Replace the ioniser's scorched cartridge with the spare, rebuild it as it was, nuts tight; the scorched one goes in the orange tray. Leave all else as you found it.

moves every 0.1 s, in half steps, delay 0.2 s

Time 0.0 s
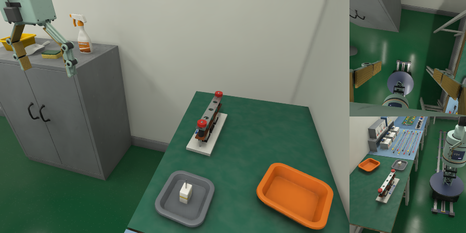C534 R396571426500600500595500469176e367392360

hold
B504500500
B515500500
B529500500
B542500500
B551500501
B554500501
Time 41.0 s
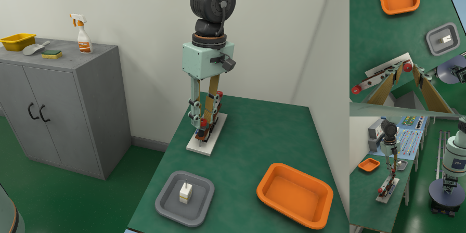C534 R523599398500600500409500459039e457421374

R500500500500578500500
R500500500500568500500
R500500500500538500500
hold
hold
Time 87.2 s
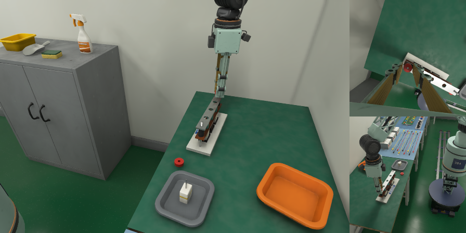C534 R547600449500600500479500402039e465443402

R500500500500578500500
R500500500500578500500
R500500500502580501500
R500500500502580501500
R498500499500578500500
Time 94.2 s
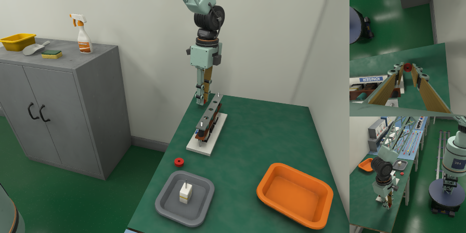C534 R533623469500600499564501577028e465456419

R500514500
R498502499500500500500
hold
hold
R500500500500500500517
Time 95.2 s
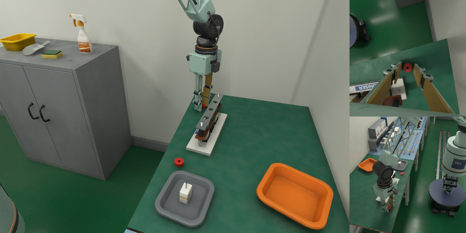C534 R533627469500600500567500574046e466458420

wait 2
R500484500500508500500
R501462498500516500500
R501432494500530500500
R501414487500544500500
R501402472500554500500
R503402453499558502500
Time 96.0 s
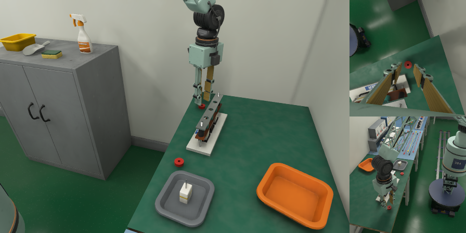C534 R533614467501600500582499558046e462449416

R503416432499558502500
R504432415498558504500
R505452402498558504500
R506470394498558504500
R505490391497556501500
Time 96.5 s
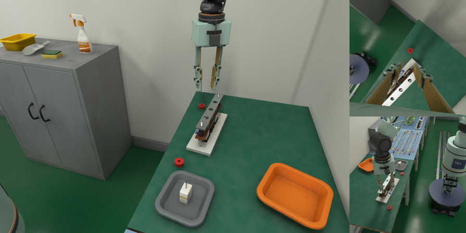C534 R534593448501600501600499506046e456432400

R504504398497552501500
R502516423497540501500
R502524449497528503500
R501526477497518503500
R501526492497510501500
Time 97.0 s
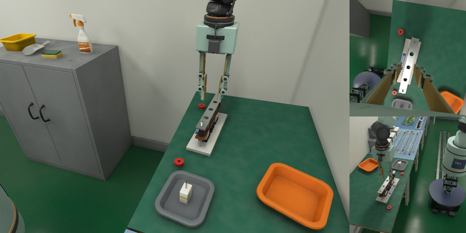C534 R535594425500600502593500464046e458427387

R500518500498504499500
hold
R500498500498500499500
R500498500
hold
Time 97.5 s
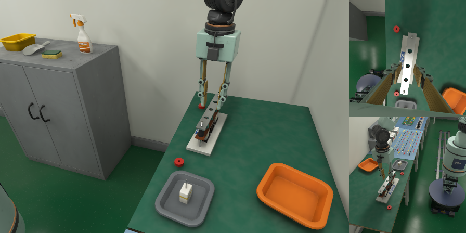C534 R535597424500600500591500459046e460429388

R500504500
R500514500
R500528500
R500544500
R500554500
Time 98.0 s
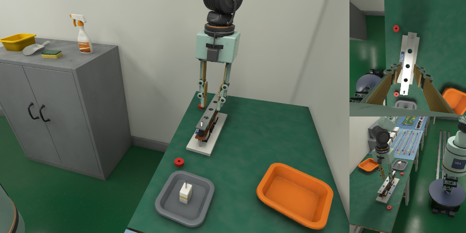C534 R535600424500600500591500459046e461431389

R500550500
R500534500
R498524499
R500518500
hold
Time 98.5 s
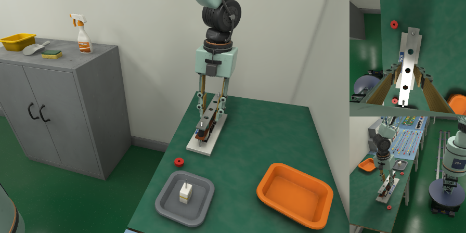C534 R535612424500600500591500459046e466437391

R500502500
R500500500500500500460
R500500500500500500460
R500500500500500500460
hold
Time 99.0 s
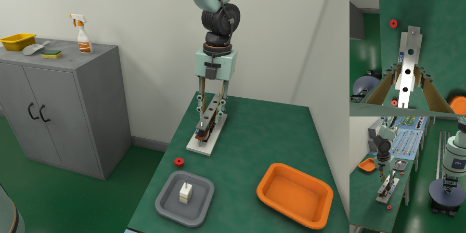C534 R535613424500600500591500459045e467438391

R501500498500500500466
hold
R500500500
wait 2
R500490500
R500478500
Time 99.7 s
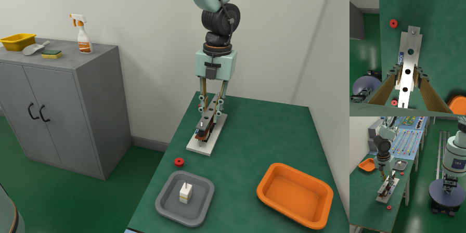C534 R535613424500600500591500459031e467438391

R500466500
R502462501
R500462500
R500464500
R500464500
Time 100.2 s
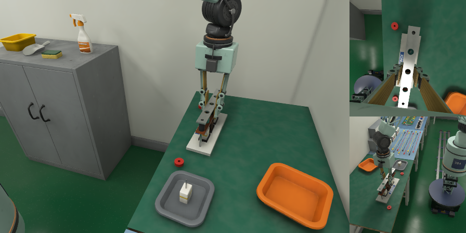C534 R535605424500600500591500459031e463433389

R500464500
R500464500
R501466498
R506476492
R512488483
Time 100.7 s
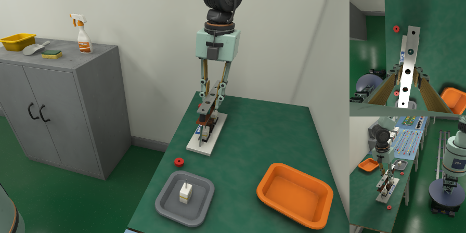C534 R535595424500600500591500459031e459428387

R519504471
R525516461
R534532451
R536542446
R536554446
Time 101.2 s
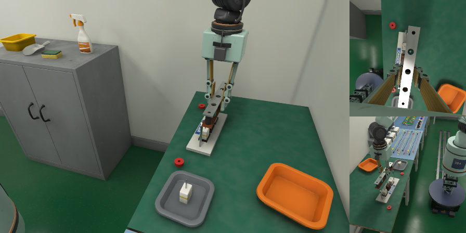C534 R541598415499600500591501459031e464430383

R533564449
R529570458
R523570466
R515566476
R508556486
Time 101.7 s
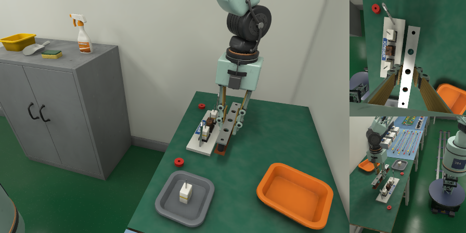C534 R549616402499600501591501459031e476442377

R502540494
R501524498
R500512500
hold
hold
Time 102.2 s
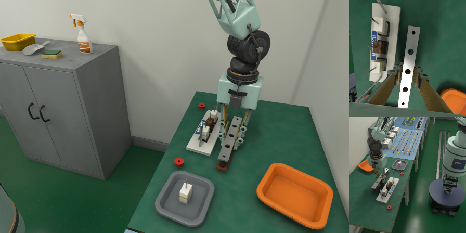C534 R550626400500600500591500459031e481449378

hold
hold
R500502500
R500506500
R500508500
R500506500
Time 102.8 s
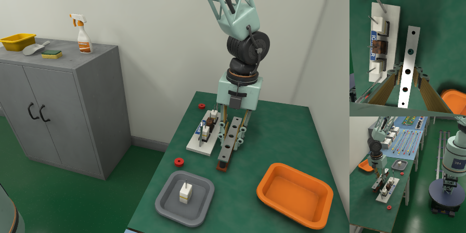C534 R550626400500600500591500459031e481449378

hold
hold
R499500502
hold
hold
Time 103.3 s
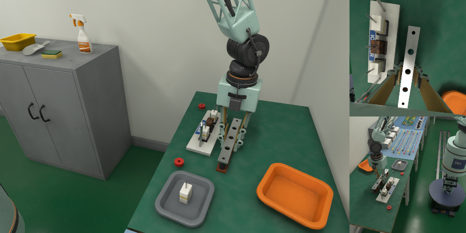C534 R550628401500600500591500459031e481450378

R500500500500500500515
hold
hold
hold
hold
hold
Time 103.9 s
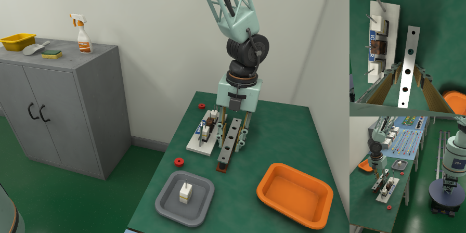C534 R550628401500600500591500459046e481450378

R500484500
R500466500500500500496
R498440499
R497426501
R490422513
R480430531
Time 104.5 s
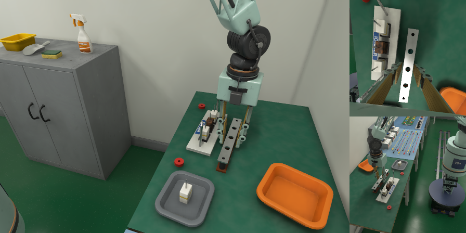C534 R550618401501600500591499459042e476442377

R466442555
R452454571
R447472579
R451488575
R466504553
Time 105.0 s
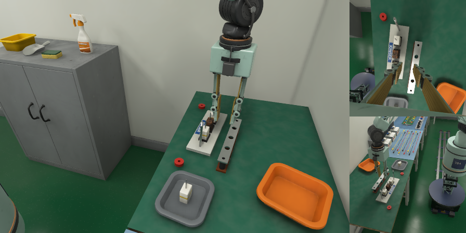C534 R542602414501600500591499459042e464432384

R480514531
R493512512
R497504503
hold
hold
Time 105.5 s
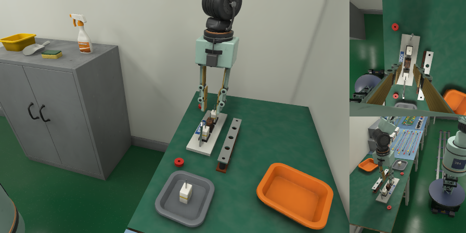C534 R535603424501600499591499459042e462432389

R500518500
R500538500
R502558501
R500564500
R500556500
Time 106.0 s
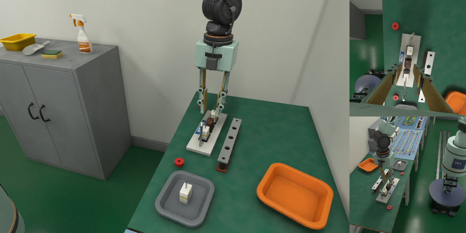C534 R535609424500600500591500459042e466436391

R500536500
R500514500
hold
R500500500
R500500500500500500460
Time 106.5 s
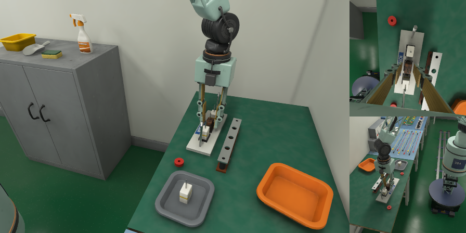C534 R535619424500600500591500459042e469441392

R500500500500500500460
R500500500500500500460
R500500500500500500464
hold
hold
hold
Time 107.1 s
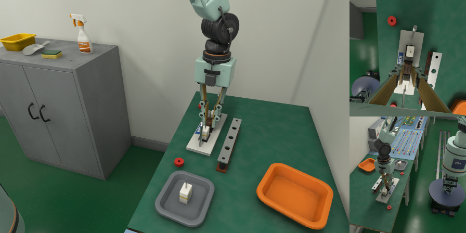C534 R535619424500600500591500459023e469441392

hold
R500484500
R501468498
R507450488
R515446474
R530450450499502502500
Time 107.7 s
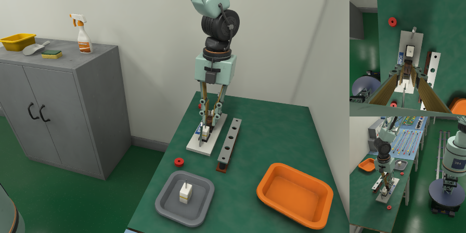C534 R535614424501600500591500459022e467437391

R544458427499504502500
R553474412499506502500
R558486405500508500500
R560494404499510497500
R559502401498512499500
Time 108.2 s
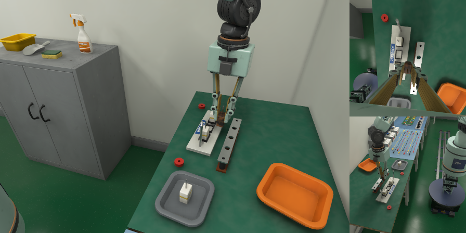C534 R546603406499600501590501456022e470434376

R559504403496512498500
R559510401496512498500
R559510403497512497500
R559514403499512497500
R559516403499512497500
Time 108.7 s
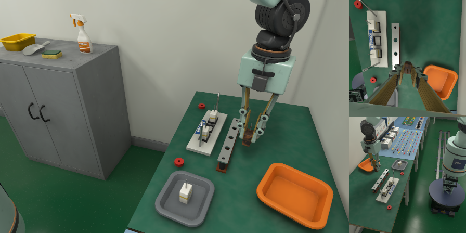C534 R562604379499600501584502446022e479440360

R559518403497512497500
R556520409497510497500
R550518419497508497500
R537514440
R523508462497502497500
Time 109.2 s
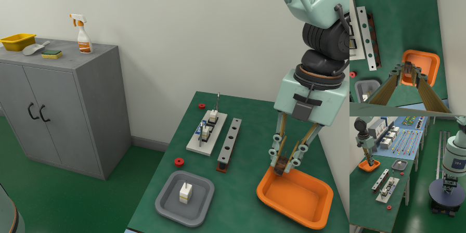C534 R578609353498600501578502438022e488451345

R512504483
hold
hold
hold
hold
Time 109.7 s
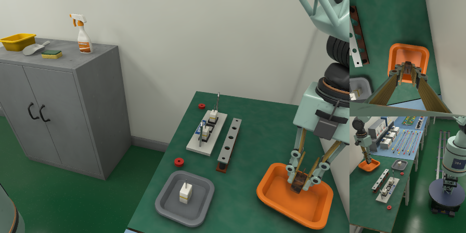C534 R582610346500600500577500436022e490452342

R500516500
R500534500
R502548501
R500546500
R500536500
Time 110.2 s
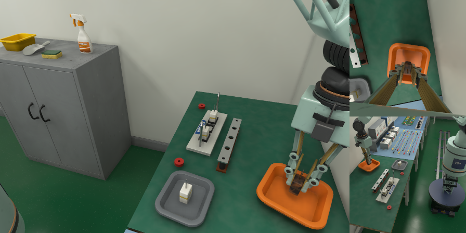C534 R582615346499600500577500436022e492456342

R500522500
R500508500
hold
hold
hold
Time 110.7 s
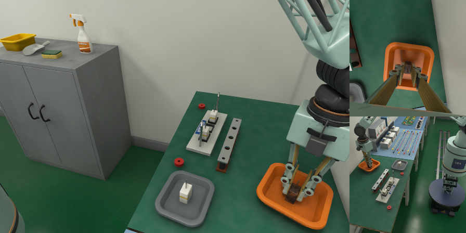C534 R582622346500600500577500436022e494459342

R500502500500500500519
hold
hold
hold
hold
hold
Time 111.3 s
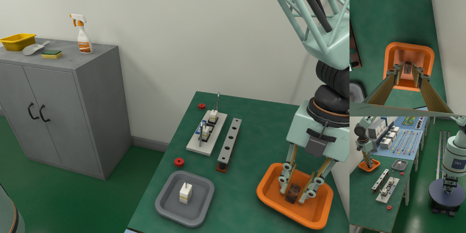C534 R582622346500600500577500436042e494459342

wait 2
R500482500
R498460499500500500504
R494434499500498500500
R487420501500496500500
R462420501499494502500
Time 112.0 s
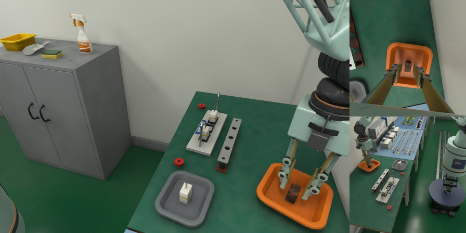C534 R582614346501600500577500437043e491454342

R439432500499492502500
R415452501501490503500
R395468501501488503500
R384484501501486503500
R382496502500486504500
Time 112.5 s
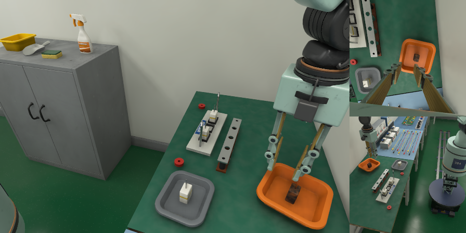C534 R563598346502600500582499443046e475433342

R382506502499486506500
R382512502498486506500
R384518501498486504500
R386522502500486504500
R391524501499488506500
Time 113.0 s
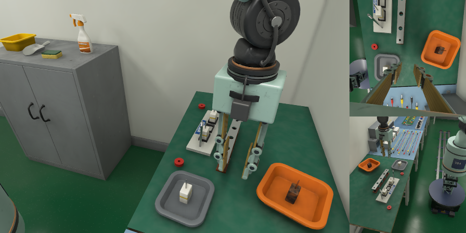C534 R531600347503600500589497455046e461419343

R400524501499492506500
R426522501499494506500
R452514501
R478508501
hold
